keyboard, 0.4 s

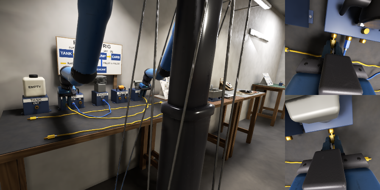R 12 291 1325, -21 94 27, 79 0 61, 17. L -476 292 953, -19 95 25, 79 0 61, 17. Base. Camera 1206, 1 21 98, 100 -6 0

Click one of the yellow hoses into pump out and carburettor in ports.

R> a6 w9 x17 L> a8 w9 x17
